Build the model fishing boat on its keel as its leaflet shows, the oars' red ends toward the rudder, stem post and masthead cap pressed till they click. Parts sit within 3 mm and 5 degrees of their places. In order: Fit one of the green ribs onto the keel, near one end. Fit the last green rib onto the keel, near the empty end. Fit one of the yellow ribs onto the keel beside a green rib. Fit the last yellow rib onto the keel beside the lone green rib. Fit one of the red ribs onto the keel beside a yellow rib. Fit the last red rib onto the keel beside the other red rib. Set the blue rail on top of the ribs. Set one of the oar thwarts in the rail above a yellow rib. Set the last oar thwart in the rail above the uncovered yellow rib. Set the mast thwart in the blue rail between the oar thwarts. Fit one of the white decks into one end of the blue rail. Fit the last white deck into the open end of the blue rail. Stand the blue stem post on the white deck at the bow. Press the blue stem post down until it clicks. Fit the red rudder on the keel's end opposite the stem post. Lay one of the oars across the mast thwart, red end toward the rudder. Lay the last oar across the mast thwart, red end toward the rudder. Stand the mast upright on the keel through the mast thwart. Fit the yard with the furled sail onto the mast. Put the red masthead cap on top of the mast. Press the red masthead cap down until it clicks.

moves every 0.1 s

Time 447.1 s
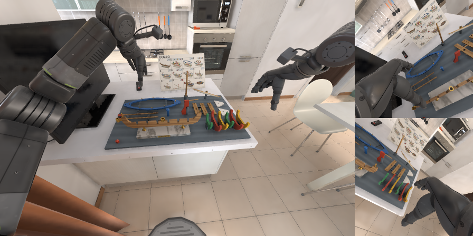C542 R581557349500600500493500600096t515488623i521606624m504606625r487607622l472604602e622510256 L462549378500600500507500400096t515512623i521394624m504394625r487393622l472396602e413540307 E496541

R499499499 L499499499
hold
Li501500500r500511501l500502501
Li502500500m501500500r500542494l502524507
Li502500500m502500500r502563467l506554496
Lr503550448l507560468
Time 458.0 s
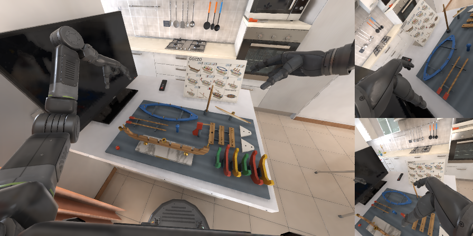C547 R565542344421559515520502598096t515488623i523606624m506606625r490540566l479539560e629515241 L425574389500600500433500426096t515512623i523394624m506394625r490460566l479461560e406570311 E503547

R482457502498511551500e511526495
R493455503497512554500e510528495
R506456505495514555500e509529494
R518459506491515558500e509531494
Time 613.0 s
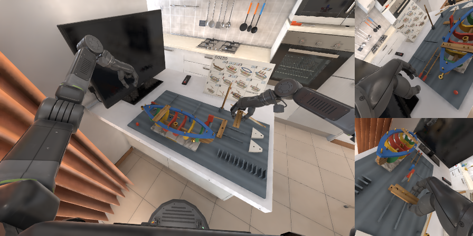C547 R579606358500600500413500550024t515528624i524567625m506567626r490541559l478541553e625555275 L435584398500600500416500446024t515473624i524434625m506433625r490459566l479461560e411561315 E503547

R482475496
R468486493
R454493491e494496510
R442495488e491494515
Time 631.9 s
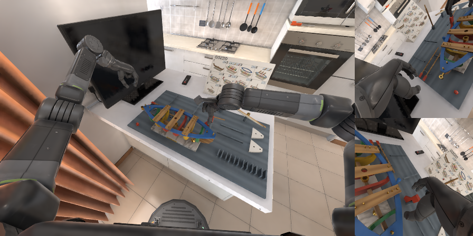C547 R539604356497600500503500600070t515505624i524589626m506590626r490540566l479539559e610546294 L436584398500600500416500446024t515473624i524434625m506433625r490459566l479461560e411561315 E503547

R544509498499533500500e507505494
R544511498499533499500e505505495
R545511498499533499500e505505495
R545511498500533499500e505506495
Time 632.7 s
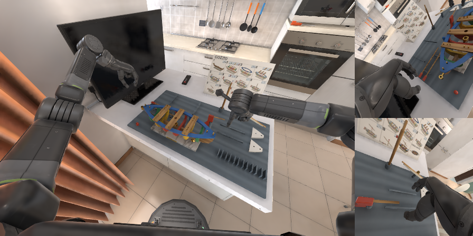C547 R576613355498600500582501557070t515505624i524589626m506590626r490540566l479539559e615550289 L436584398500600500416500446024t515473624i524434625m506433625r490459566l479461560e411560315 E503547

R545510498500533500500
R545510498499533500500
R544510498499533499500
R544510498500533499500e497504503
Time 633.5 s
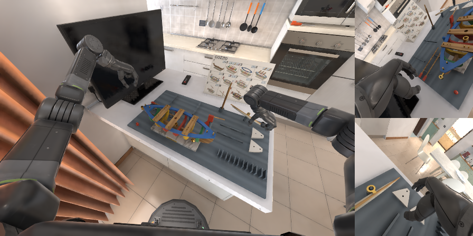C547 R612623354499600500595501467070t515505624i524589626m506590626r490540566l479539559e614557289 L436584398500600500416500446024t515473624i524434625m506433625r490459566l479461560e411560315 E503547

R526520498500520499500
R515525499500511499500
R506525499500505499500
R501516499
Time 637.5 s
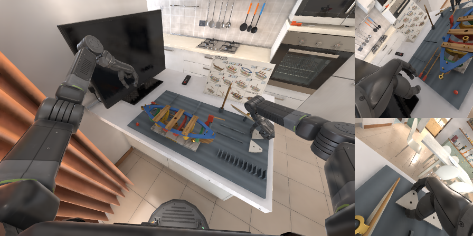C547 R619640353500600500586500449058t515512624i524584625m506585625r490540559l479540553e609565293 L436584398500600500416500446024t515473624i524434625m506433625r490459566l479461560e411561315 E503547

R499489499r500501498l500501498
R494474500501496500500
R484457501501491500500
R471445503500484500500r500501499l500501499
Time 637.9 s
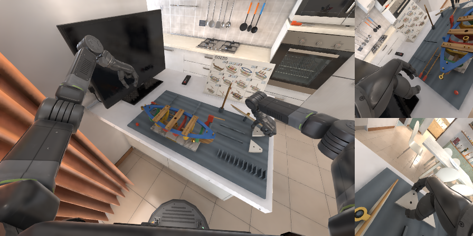C547 R616631353500600501589501455058t515511624i524584625m506585625r490541557l478541551e611561291 L435584398500600500416500446024t515473624i524434625m506433625r490459566l479461560e411561315 E503547

R460444504500478500500
R451451506500473500500e499476504
R445461508500470500500r499502499e493479509
R441473508499468500500e488485512
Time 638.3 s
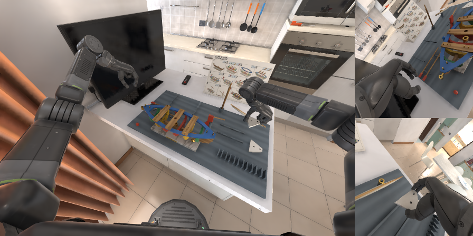C547 R598611357500600501599500489058t515511624i524584625m506585625r490542556l478542551e612551292 L435584398500600500416500446024t515473624i524434625m506433625r490459566l479461560e411561315 E503547

R439481508500466500500e486489514
R440487508500466500500
R440490508500466500500
R441486509500467500500
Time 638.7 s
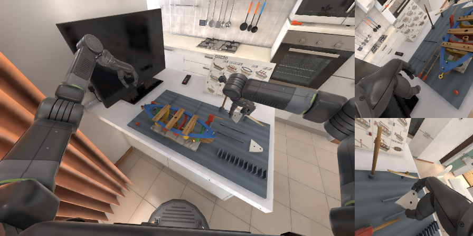C547 R573604360500600500593500536058t515511624i524584625m506585625r490543556l478542550e607547297 L436583398500600500416500446024t515473624i524434625m506433625r490459566l479461560e411560315 E503547

R441488508500467501500
R440488508500467501500e480493514
R441489508501467501500e480491513
R441488508501467500500e478490513
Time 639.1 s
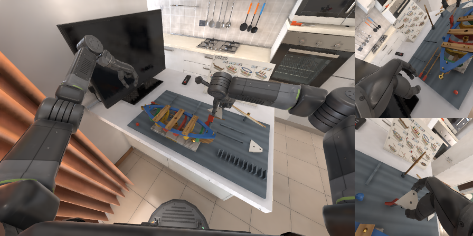C547 R549600365500600500567500574058t515511624i524584625m506585625r490543556l478542550e599545303 L436584398500600500416500446024t515473624i524434625m506433625r490459566l479461560e412561315 E503547

R441489508500467500500
R441488508500467501500
R442488508501467501500
R442488508501467501500e475497511
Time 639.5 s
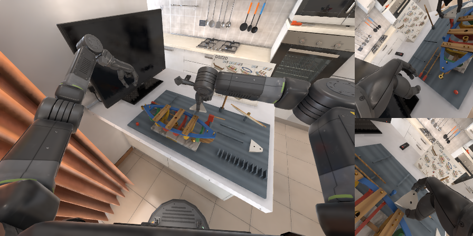C547 R525595368500600500526500597058t515511624i524584625m506585625r490543556l478542550e589543308 L436583398500600500416500446024t515473624i524434625m506433625r490459566l479461560e412560315 E503547

R441488508500466501500e472495511
R442488509500467501500
R442489508501467501500
R442488508501467501500
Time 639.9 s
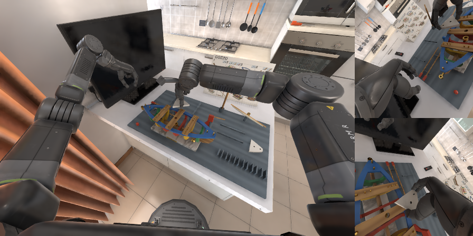C547 R500591372500600500478500598058t515511624i524584625m506585625r490543556l478542550e577542312 L436584398500600500416500446024t515473624i524434625m506433625r490459566l479461560e412560315 E503547

R443488508500467501500
R442489509500467501500
R442492509500467501500e447506504
R445501508501469501500
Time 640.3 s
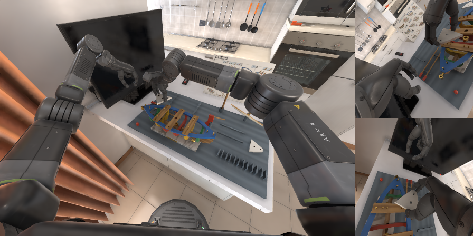C547 R476587376501600499436501577058t515511624i524584625m506585625r490543556l478542550e558544316 L436584398500600500416500446024t515473624i524434625m506433625r490459566l479461560e412560315 E503547

R450512508501472501500
R462524505500478501500
R476530502500485501500
R489526501500492501500
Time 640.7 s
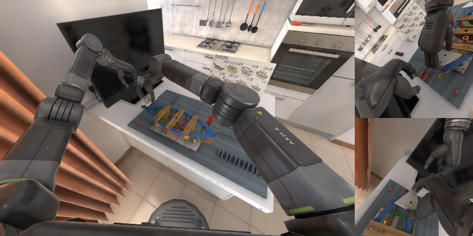C547 R459595379500600500415500552058t515511624i524584625m506585625r490543556l478542550e537550314 L436583398500600500416500446024t515473624i524434625m506433625r490459566l479461560e412560315 E503547

R497515500
hold
R502500498
hold
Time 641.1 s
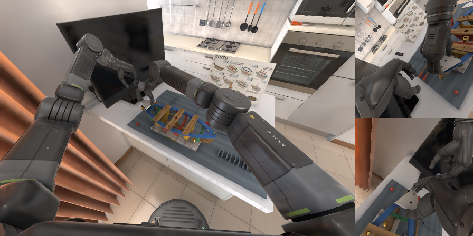C547 R458599380500600500414500550058t515511624i524584625m506585625r490543556l478542550e534553313 L436583398500600500416500446024t515473624i524434625m506433625r490459566l479461560e412560315 E503547

hold
hold
hold
hold
Ri501496500m499496499
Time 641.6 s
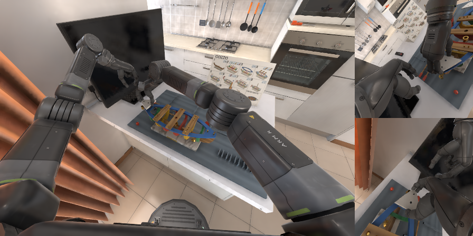C547 R458599380500600500414500550058t515511624i524584625m506585625r490543556l478542550e534553313 L436583398500600500416500446024t515473624i524434625m506433625r490459566l479461560e412560315 E503547

hold
R503499497
R504499497
hold
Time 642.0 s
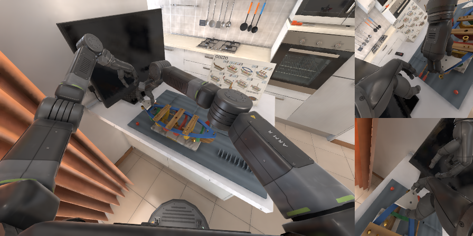C547 R459599379500600500414500550058t515512624i525584625m505584625r490543556l478542550e535553313 L436583398500600500416500446024t515473624i524434625m506433625r490459566l479461560e412560315 E503547

hold
hold
R502500499501502500500
R503502499501504500500
R503505499500504500500
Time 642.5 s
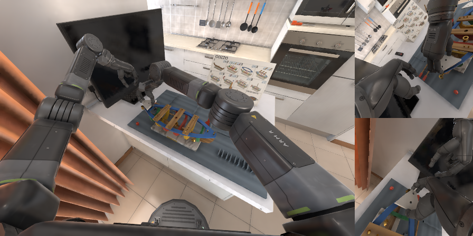C547 R459600380500600500415500553058t515512624i525584625m505584625r490543556l478542550e537553314 L436583398500600500416500446024t515473624i524434625m506433625r490459566l479461560e412560315 E503547

R502505498
R501505498
R502505498
hold
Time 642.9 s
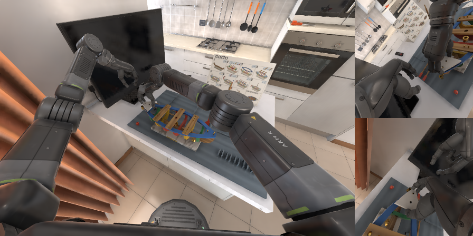C547 R459602380500600500416500554057t515512624i525584625m505583625r490543556l478542550e537555314 L436583398500600500416500446024t515473624i524434625m506433625r490459566l479461560e412560315 E503547

Ri498495500m501498500
hold
hold
hold
R501501498500501501500
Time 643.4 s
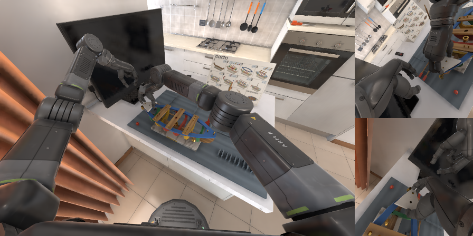C547 R459603380500600500416500554057t514512624i524585625m506583625r490543556l478542550e537555314 L436583398500600500416500446024t515473624i524434625m506433625r490459566l479461560e412560315 E503547

R501503498499502501500
R502505498499503501500
R502504499499503501500t501506500i499496500
R502502499t500502500i500498500m500499500
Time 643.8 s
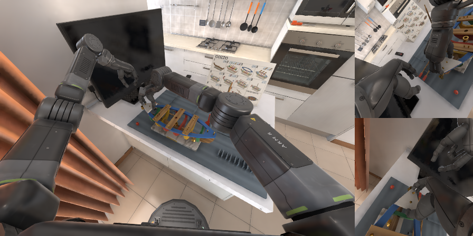C547 R459605380498600498418499557057t514512624i524585625m506583625r490543556l478542550e538556314 L436583398500600500416500446024t515473624i524434625m506433625r490459566l479461560e412560315 E503547

R501500499500501501500t500499500i500501500m500501500
Rt500499500m500502500
Rt500498500i500502500m500503500
Rt500498500i500503500m500503500
Rt500494500i500505500m500505500r500499501l500499501
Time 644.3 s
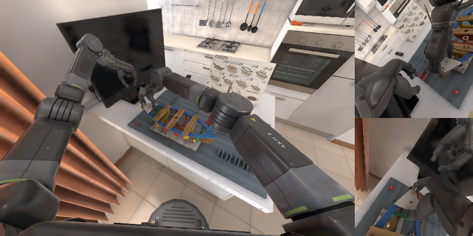C547 R459605380498600499418499558062t514510624i524587625m506586625r490543556l478542550e538557314 L436583398500600500416500446024t515473624i524434625m506433625r490459566l479461560e412560315 E503547

Ri500503500r500499502l501497503
R502498498t501496500i499501500r500498506l500499504
Rr500499504l500499503
R502497498r500497504l501499505
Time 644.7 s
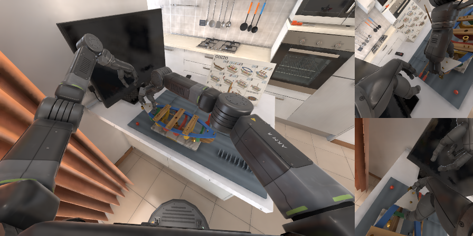C547 R459605380498600499418499558070t515504624i524590626m506590625r490541560l478540554e538557314 L436583398500600500416500446024t515473624i524434625m506433625r490459566l479461560e412560315 E503547

R502492498r500499505l501499504
R502483498l501500504e498488501
R505468497r500501503
R511456495
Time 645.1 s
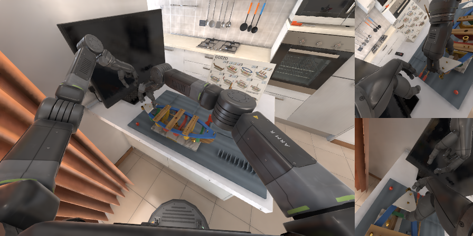C547 R460599379498600499418499558071t515504624i523590626m506590625r490540565l479539559e539553314 L436584398500600500416500446024t515473624i524434625m506433625r490459566l479461560e412560315 E503547

R524453491e529470505
R538455487500499500500
R552470483
R562487480
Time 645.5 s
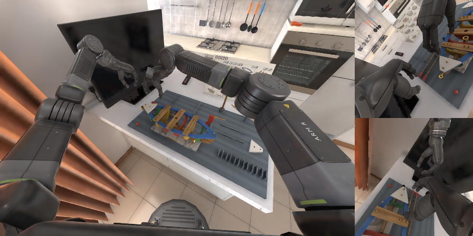C547 R473583375498600499418498557071t515504624i523590626m506590625r490540566l479539559e557543316 L436584398500600500416500446024t515473624i524434625m506433625r490459566l479461560e412561315 E503547

R567503479499499499500
R567513478
R567518478499498500500
R567519477500498500500e562514475
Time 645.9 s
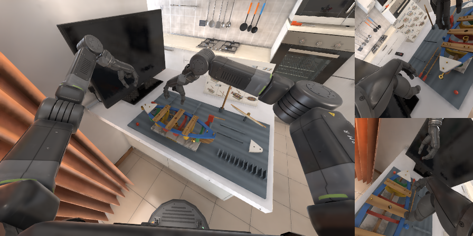C547 R500587367498600499417499556071t515504624i523590626m506590625r490540566l479539559e585547310 L436584398500600500416500446024t515473624i524434625m506433625r490459566l479461560e412561315 E503547

R567519478e557512471
R568519478e553512467
R568520478499499499500e551512462
R568519478
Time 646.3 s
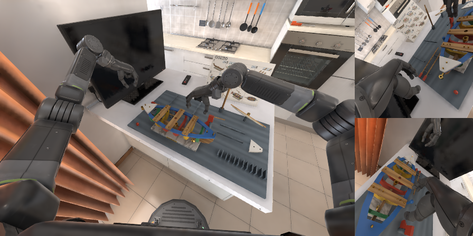C547 R526594358498600500417499555071t515504624i523590626m506590625r490540566l479539559e608552296 L436584398500600500416500446024t515473624i524434625m506433625r490459566l479461560e411560315 E503547

R567520478499498499500
R567517478
R566518478500498500500
R566518478e528502454
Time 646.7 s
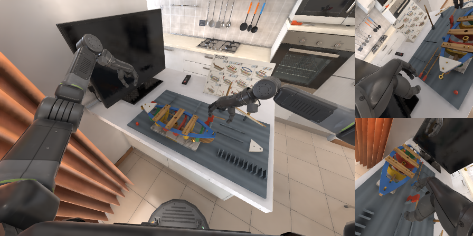C547 R554601349499600500415499553071t515504624i523590626m506590625r490540566l479539559e624556277 L435583398500600500416500446024t515473624i524434625m506433625r490459566l479461560e411560315 E503547

R565518479
R566518479500499499500
R565519479
R566519479500499499500
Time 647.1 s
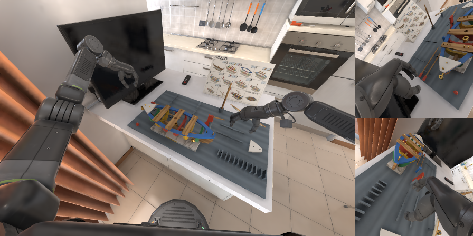C547 R580610341499600500415499552071t515504624i523590626m506590625r490540566l479539559e632556259 L435584398500600500416500446024t515473624i524434625m506433625r490459566l479461560e411561315 E503547

R561525480
R553532482500498500500
R540541486
R527545491500499499500
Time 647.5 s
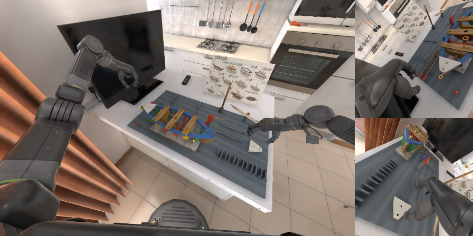C547 R603623334499600501414499551071t515504624i523590626m506590625r490540566l479539559e634557250 L435584398500600500416500446024t515473624i524434625m506433625r490459566l479461560e411560316 E503547

R513538495
R504524498e498505507
R499510499
hold
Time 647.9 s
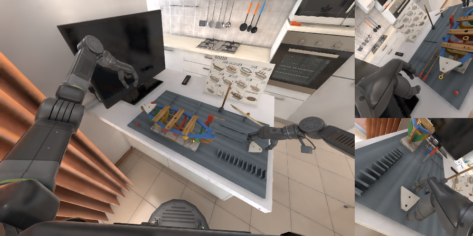C547 R606635333500600500414500550071t515504624i523590626m506590625r490540566l479539559e633560251 L435584398500600500416500446024t515473624i524434625m506433625r490459566l479461560e411561315 E503547

hold
hold
hold
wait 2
R498499500
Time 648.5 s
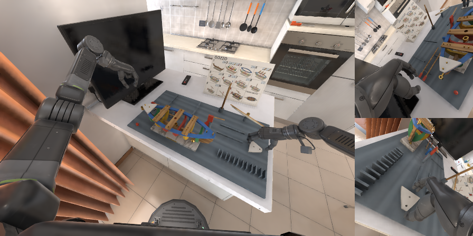C547 R606635333500600500414500550071t515504624i523590626m506590625r490540566l479539559e633560251 L435584398500600500416500446024t515473624i524434625m506433625r490459566l479461560e411561316 E503547

R497499500
R497498500
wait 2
R499499499
hold
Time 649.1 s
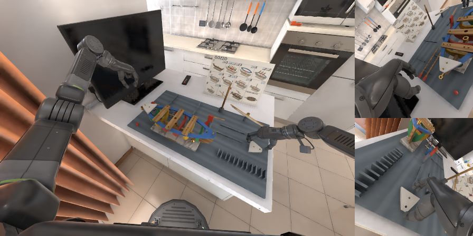C547 R606635333500600500414500550071t515504624i523590626m506590625r490540566l479539559e633560251 L435584398500600500416500446024t515473624i524434625m506433625r490459566l479461560e411561316 E503547

R499502499
R498506498
R498510497
R498511498
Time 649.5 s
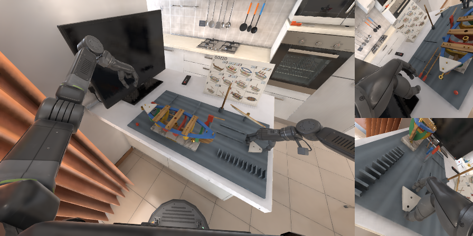C547 R605638332500600500414500550071t515504624i523590626m506590625r490540566l479539559e633561252 L435584398500600500416500446024t515473624i524434625m506433625r490459566l479461560e411561316 E503547

R499509499
R499504499
hold
Rt500504500i500498500m500497501
Rt500506500i500496500m500495501
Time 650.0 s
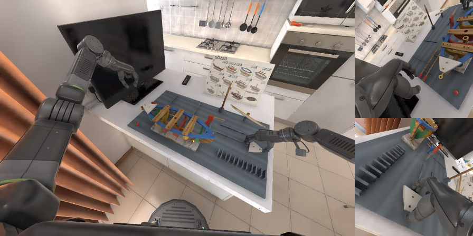C547 R605640333500600501414500550070t515504624i523590625m506589625r490540566l479539559e633562252 L435584398500600500416500446024t515473624i524434625m506433625r490459566l479461560e411561316 E503547

Ri500496500
Rt500505500i500496500m500495500
Rt500505500i500495500m500495500
Rt500505500m500495500
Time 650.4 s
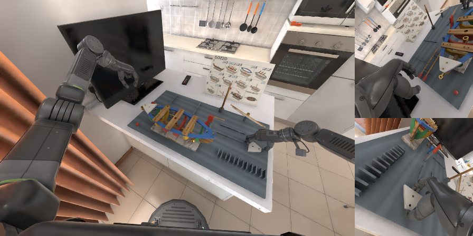C547 R605640333500600501414499550061t515509624i523585625m506585625r490540566l479539559e633562252 L436584398500600500416500446024t515473624i524434625m506433625r490459566l479461560e411561316 E503547

Rt500500501i500501500m500495500
Rt500501500i501500500m501500500
Rt500506500i500497500m500498500r500500499l500500499
Rt500510499i500495500m500496499r500500497l500500497
Rl501500497
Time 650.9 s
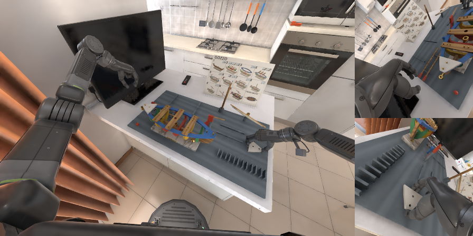C547 R605640333500600501414500550059t515510624i524584626m506584625r490540564l479539558e633561252 L436584398500600500416500446024t515473624i524434625m506433625r490459566l479461560e411561316 E503547

Rr500500497
Ri499495500m500495500r500500497l501501498
hold
Rr500500497l500500498
Rl500500498
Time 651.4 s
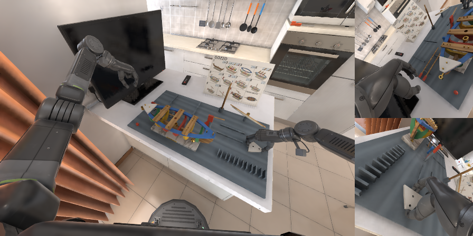C547 R605640333500600501414499550058t515510624i523583626m506584625r490540560l479540555e633562252 L436584398500600500416500446024t515473624i524434625m506433625r490459566l479461560e411561316 E503547

R499497499i500496500r500501497l500500498
R499490499
R494478499m500496499r500501498l500501498
R485465499
